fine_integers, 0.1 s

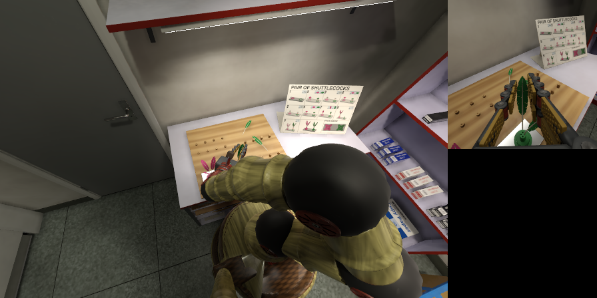R 396 -54 227, 62 -69 -38, -73 -68 3, 21. Camera 36 167 898, 49 -19 -85, -35 -94 0
39550,-5412,22706,20953,-8845,13898,2119

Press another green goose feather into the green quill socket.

39546,-5423,21051,21002,-8818,13941,1650
